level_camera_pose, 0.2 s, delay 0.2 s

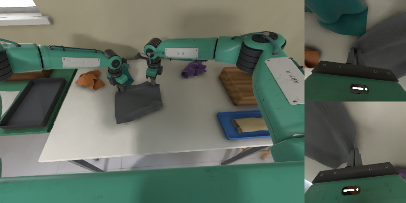R 7 517 525, 0 100 0, 30 0 95, 2. L -185 558 507, 0 100 1, 83 0 -56, 9. Head -3 53. Camera 572, 0 80 60, 100 0 0
R502629381500600500530500595002 L454640377500600501583500444009 E500500

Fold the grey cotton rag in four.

R502629381500600500530500595004 L453641376500600500583500444003
